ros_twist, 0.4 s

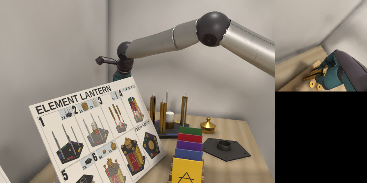R 742 -234 936, 0 0 -100, 43 -90 0, 6, tips 15 31 124, 16 60 125, 6 44 65, -10 41 57, -22 40 52. Base. Camera 432 821 1255, 20 -94 -26, -98 -21 3

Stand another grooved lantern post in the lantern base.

twist: {linear: {x: -0.001, y: -0.001, z: 0.120}, angular: {x: 0.00, y: 0.00, z: 0.13}}
gripper: {position: 0.000}
thumb: {thumb_x: 0.000, thumb_y: 0.000, thumb_z: 0.000}
index: {index_x: 0.000, index_y: 0.000, index_z: 0.000}
middle: {middle_x: 0.000, middle_y: 0.003, middle_z: -0.005}
ring: {ring_x: 0.000, ring_y: 0.000, ring_z: 0.000}
little: {little_x: 0.000, little_y: 0.001, little_z: -0.003}
cmd_vel: {linear: {x: 0.000, y: 0.000}, angular: {z: 0.000}}
